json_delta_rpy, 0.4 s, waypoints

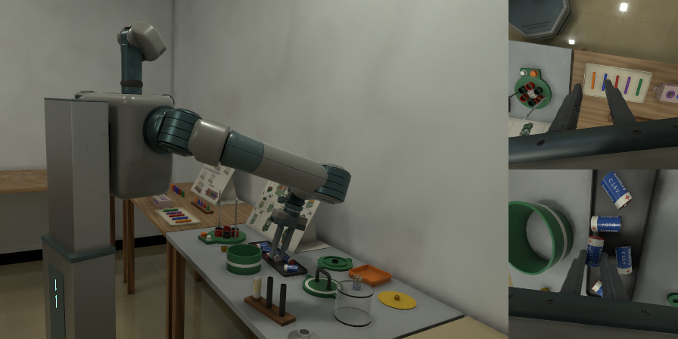R 514 -209 801, -26 13 -96, 87 -41 -29, 25. L 468 456 1078, -1 -4 -100, -1 100 -4, 41. Base. Camera -546 -1138 1348, 70 70 -16, 71 -70 4

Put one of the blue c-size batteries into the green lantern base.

{"right": {"position": {"x": 65.4, "y": 69.7, "z": 113.5}, "rotation": {"roll": 18.1, "pitch": -15.6, "yaw": 7.4}, "grip": 0.00}, "left": {"position": {"x": 58.5, "y": -150.8, "z": 5.9}, "rotation": {"roll": -11.7, "pitch": 2.7, "yaw": 3.6}}}
